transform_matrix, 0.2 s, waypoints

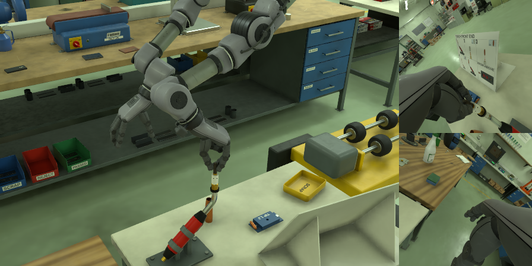R 617 85 984, 0 0 -100, 100 0 0, 96, tips 15 -12 123, 26 105 124, 5 106 125, -16 106 122, -40 102 103. L 508 400 1032, 0 0 -100, 94 -35 0, 0, tips 14 -37 124, 21 -57 126, 5 -47 123, -12 -43 55, -28 -40 50. Camera 1009 1249 1685, -41 -77 -49, -88 47 0
right matrix: 0.000 1.000 0.001 0.617 1.000 0.000 0.000 0.085 0.000 0.001 -1.000 0.984; gripper: 0.096; thumb: 0.015 -0.012 0.123; index: 0.026 0.105 0.124; middle: 0.005 0.106 0.125; ring: -0.016 0.106 0.122; little: -0.040 0.102 0.103
left matrix: 0.354 0.935 0.001 0.508 0.935 -0.354 -0.002 0.400 -0.002 0.002 -1.000 1.032; gripper: 0.000; thumb: 0.014 -0.037 0.124; index: 0.021 -0.057 0.126; middle: 0.005 -0.047 0.123; ring: -0.012 -0.043 0.055; little: -0.028 -0.040 0.050

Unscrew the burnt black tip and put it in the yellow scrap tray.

right matrix: 0.001 1.000 0.000 0.617 1.000 -0.001 0.000 0.085 0.000 0.000 -1.000 0.984
left matrix: 0.573 0.819 0.001 0.506 0.819 -0.573 -0.002 0.401 -0.001 0.002 -1.000 1.032; gripper: 0.001; thumb: 0.014 -0.037 0.123; middle: 0.005 -0.050 0.123
